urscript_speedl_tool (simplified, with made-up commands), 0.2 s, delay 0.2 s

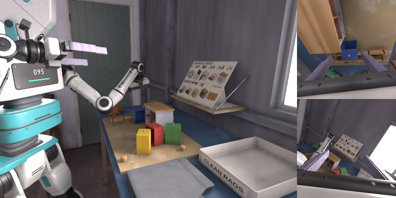R -204 -12 643, 67 7 74, 72 -28 -63, 128. L -55 277 1129, 5 93 35, -93 18 -32, 106. Base. Camera 448, 0 22 98, 100 0 0

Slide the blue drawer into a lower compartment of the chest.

right: speedl(in_tool([0.000, 0.000, 0.000, 0.00, 0.00, 0.00]), a=5)
right: rq_move(0)
left: speedl(in_tool([-0.002, 0.005, 0.045, -0.13, 0.01, 0.03]), a=5)
left: rq_move(45)
set_base([0.000, 0.000, 0.00])
